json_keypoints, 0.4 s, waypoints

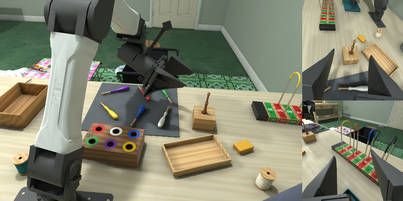R 292 -396 127, 77 63 -12, 64 -73 24, 75. L 370 52 141, -31 -85 -42, -94 35 -1, 75. Camera -157 117 429, 81 4 -58, 7 -100 3
{"right": {"points": [200.2, -471.4, 140.7, 261.8, -360.9, 115.3, 322.5, -430.4, 137.9]}, "left": {"points": [407.4, 154.5, 191.2, 325.6, 68.5, 140.4, 414.7, 35.7, 141.3]}}

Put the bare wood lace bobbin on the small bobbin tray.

{"left": {"points": [406.9, 128.4, 182.2, 320.2, 47.5, 131.4, 407.7, 10.6, 129.6]}}
